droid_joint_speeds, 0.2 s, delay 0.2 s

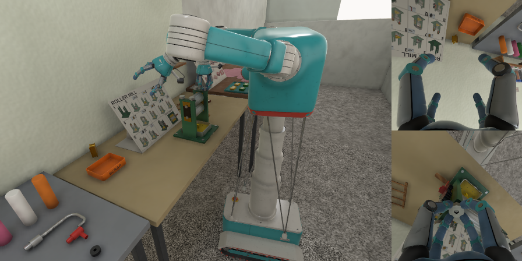R joints 86 43 -75 116 -89 86 -161, 369 -101 250, 1 0 -100, 33 95 0, 22, tips 0 -18 123, 18 0 122, 0 17 122, -17 0 122. L joints 97 68 -84 126 -128 80 -129, 522 240 381, 76 13 -63, -56 62 -55, 103, tips 0 59 123, 59 0 123, 0 -58 124, -59 0 123. Torso joints 490. Base. Camera 98 994 619, 26 -83 -49, -96 -26 -6

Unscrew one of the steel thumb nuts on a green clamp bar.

[0.00, 0.00, 0.00, 0.01, 0.01, 0.01, 1.04, 0.76, 0.000, -0.014, 0.002, 0.017, 0.000, 0.002, 0.000, 0.016, 0.001, -0.018, 0.000, 0.002, 0.00, 0.00, 0.00, 0.00, 0.00, 0.00, 0.00, 0.18, 0.000, 0.000, 0.000, 0.000, 0.000, 0.000, 0.000, 0.000, 0.000, 0.000, 0.000, 0.000, 0.000, 0.000, 0.000, 0.00]
